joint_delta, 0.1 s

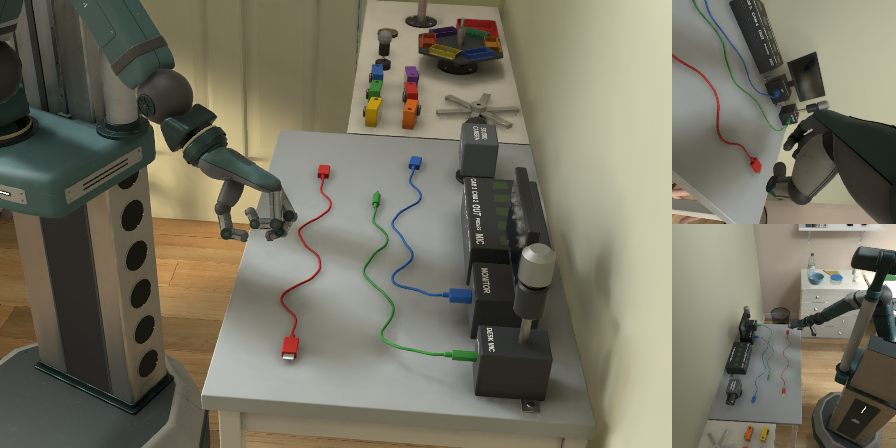R joints -85 18 120 -11 -37, 117 564 118, 39 30 -87, -40 91 14, 12, tips 17 28 106, 17 66 108, 6 43 74. Torso joints 540. Base. Camera 958 1143 796, -74 -40 -53, -49 87 3

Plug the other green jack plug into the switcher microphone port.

R501500500500500500t500500500i500500500m501500500 B461501467
